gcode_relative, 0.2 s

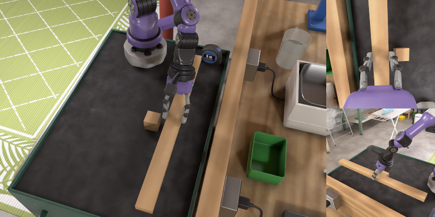R 339 -75 78, 30 -30 -91, -71 -71 0, 39. Camera 740 -323 720, -54 29 -79, 47 88 -1

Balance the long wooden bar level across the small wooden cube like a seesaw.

G91 G1 X-10.5 Y-9.1 Z0.9 A0.0 B0.0 C0.0 S29.9
